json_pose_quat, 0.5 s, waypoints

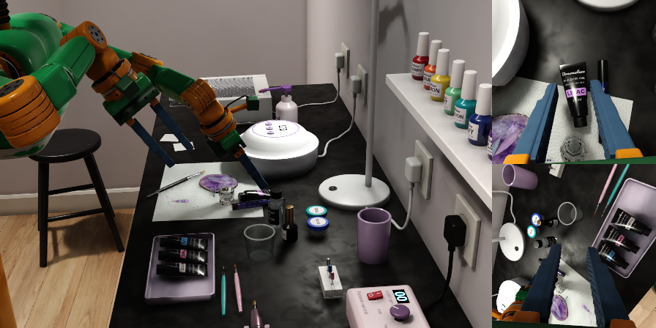R 358 -167 970, 55 4 -84, -79 -29 -53, 30. L 502 73 798, 48 13 -87, 25 -97 0, 37. Camera 441 -1157 1391, 3 91 -41, 100 -5 -4
{"right": {"position": [0.358, -0.167, 0.970], "rotation": [0.185, -0.773, 0.566, -0.218], "gripper": 0.030}, "left": {"position": [0.502, 0.073, 0.798], "rotation": [0.033, -0.958, -0.123, -0.257], "gripper": 0.037}}

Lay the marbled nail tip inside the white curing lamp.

{"right": {"position": [0.360, -0.165, 0.970]}, "left": {"position": [0.502, 0.075, 0.798], "rotation": [0.033, -0.958, -0.125, -0.257]}}
